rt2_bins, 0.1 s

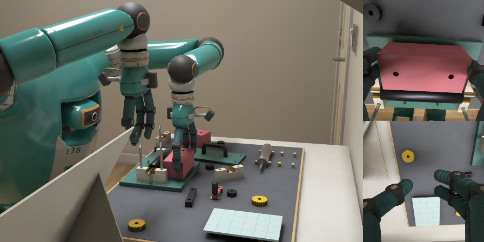R 431 -172 1009, 0 1 -100, -14 99 1, 26, tips 0 -22 146, 12 21 147, -12 21 147. L 420 71 876, -1 1 -100, 15 -99 -1, 104, tips 0 62 146, 12 -59 147, -12 -59 147. Base. Camera 898 -932 1285, -42 87 -27, 90 43 -2

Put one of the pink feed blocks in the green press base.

0 128 128 128 128 128 128 202 128 128 128 128 128 128 128 128 128 128 128 126 128 128 128 76 128 128 128 128 128 128 128 128 128 128 128 128
